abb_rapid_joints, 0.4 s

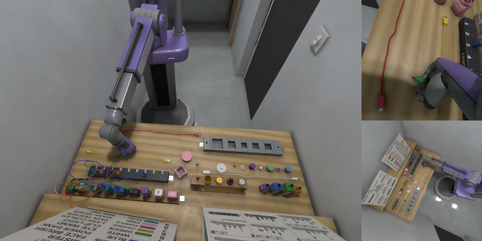R joints 18 76 160 6 -80 -69, 597 -179 7, -43 -36 -83, 49 68 -54, 0, tips 18 37 104, 19 57 104, 7 33 71, -8 29 65, -17 31 58. Torso joints 692. Base. Camera 1048 94 891, -55 4 -83, 9 100 -2
MoveAbsJ [18.2,75.6,160.1,6.2,-80.5,-69.3], vmax, fine, tool0;
g_MoveTo 0.0;
Set_thumb [18.1,37.1,103.6];
Set_index [19.0,57.2,103.9];
Set_middle [7.0,32.6,71.3];
Set_ring [-7.9,29.1,65.1];
Set_little [-16.9,30.9,57.6];
Set_torso [692.0];
Set_base [0.0,0.0,0.0];

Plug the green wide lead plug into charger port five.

MoveAbsJ [16.7,75.2,163.1,1.4,-81.6,-68.7], vmax, fine, tool0;
Set_thumb [17.9,37.1,103.1];
Set_index [19.0,56.7,103.4];
Set_middle [6.9,32.6,71.0];
Set_ring [-8.3,28.9,64.7];
Set_little [-16.2,31.0,57.5];
